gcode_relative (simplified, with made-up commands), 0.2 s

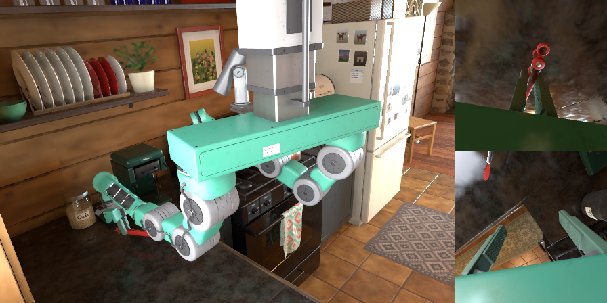R 545 63 235, -3 24 -97, 99 -9 -5, 104. L 557 397 47, -13 -14 -98, 71 -70 1, 14. Base. Camera -673 516 816, 83 -43 -36, -48 -87 -8

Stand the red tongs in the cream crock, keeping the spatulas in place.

T2 G91 G1 X3.6 Y5.8 Z43.9 A2.0 B-3.1 C-0.8 S0.1
